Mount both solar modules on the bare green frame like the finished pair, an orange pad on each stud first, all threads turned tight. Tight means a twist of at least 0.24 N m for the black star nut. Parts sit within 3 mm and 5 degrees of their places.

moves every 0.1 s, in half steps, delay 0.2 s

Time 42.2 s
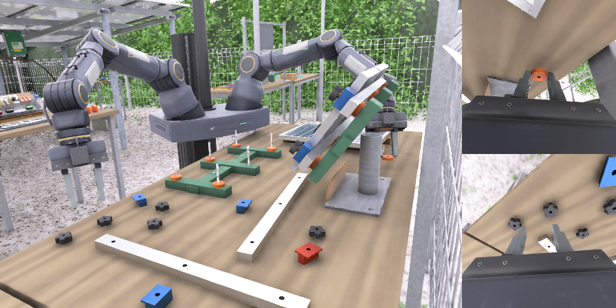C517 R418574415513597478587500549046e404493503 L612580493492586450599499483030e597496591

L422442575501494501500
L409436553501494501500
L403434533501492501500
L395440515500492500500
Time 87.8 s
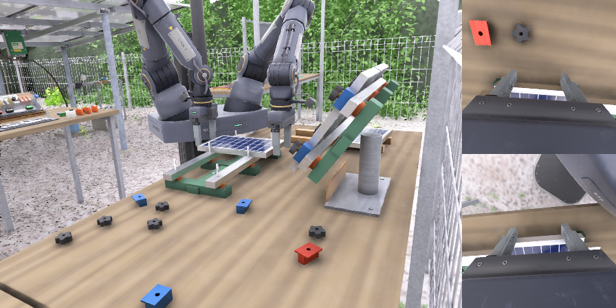C517 R474574538500600500550500587080e435450525 L537575503500600501451501413080e559468560

R595464494494464503500 L593494576500460500500
R616488491494458503500 L596496581500460500500
R627498488493454502500 L601498583500458500500
R625500489492454500500e592544470 L596496581500458500500
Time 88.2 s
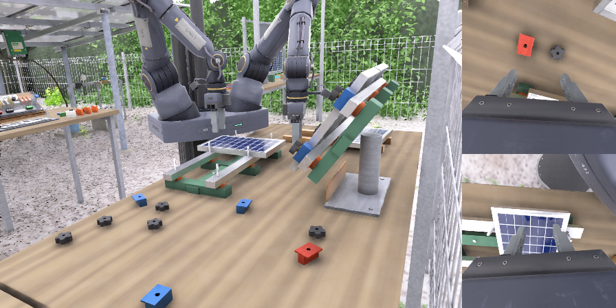C517 R486565537499600498536503593050e435448527 L550573515500600500470500404080e565461571

R623500489490454499500e588546477 L593496582500458500500
R625498489490452499500e587546487 L596496581501458499500
R624498488490452499500e583546494 L595496580501460499500
R624500488490454496500e578548500 L593496579500460500500
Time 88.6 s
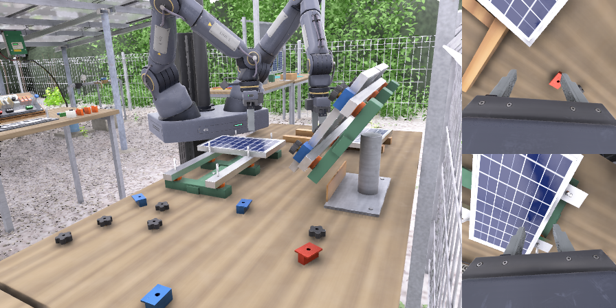C517 R518565534500600491496509600050e456458521 L575572536500600500507500400080e571456587

R627500488491454495500 L595494583500458500500
R627498488491454495500 L596494581501458499500
R624498488491454495500 L593496579501460499500
R624498488493454493500 L593496579500460500500
